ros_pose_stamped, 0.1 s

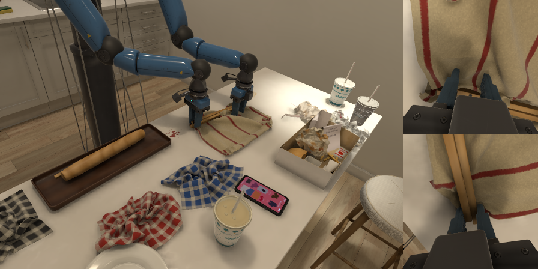R 493 76 944, 0 -1 -100, 99 -11 0, 22. L 552 290 933, 0 1 -100, 0 -100 -1, 40. Base. Camera 1045 -562 1560, -49 61 -63, 73 68 9
right_pose: {position: {x: 0.4930, y: 0.0757, z: 0.9435}, orientation: {x: 0.745, y: 0.667, z: -0.003, w: 0.002}}
right_gripper: {position: 0.0224}
left_pose: {position: {x: 0.5524, y: 0.2897, z: 0.9335}, orientation: {x: -1.000, y: 0.002, z: -0.001, w: 0.003}}
left_gripper: {position: 0.0399}
base: {forward: 0.0000, left: 0.0000, turn_left: 0.000}

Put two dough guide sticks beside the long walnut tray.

right_pose: {position: {x: 0.4941, y: 0.0699, z: 0.9452}, orientation: {x: 0.746, y: 0.665, z: -0.001, w: 0.000}}
right_gripper: {position: 0.0000}
left_pose: {position: {x: 0.5522, y: 0.2899, z: 0.9282}, orientation: {x: -1.000, y: 0.002, z: -0.001, w: 0.000}}
left_gripper: {position: 0.0400}
